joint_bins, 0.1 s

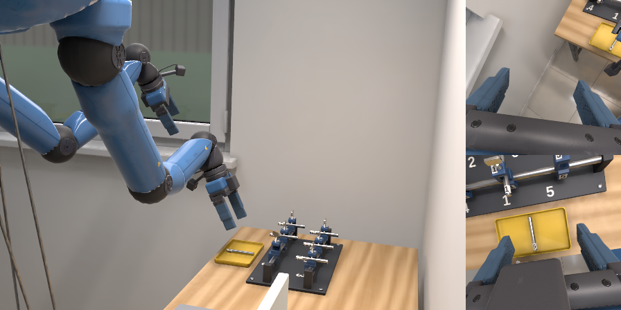R joints -10 32 70 -27 -100 83, 636 -222 116, 9 -43 -90, -98 -20 0, 94. L joints -18 43 96 0 -104 135, 687 20 359, 54 -18 -82, -77 -49 -41, 94. Torso joints 706. Camera -727 -935 610, 86 46 -20, 48 -88 3

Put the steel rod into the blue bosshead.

128 134 112 138 137 133 146 128 128 128 128 128 128 255 128
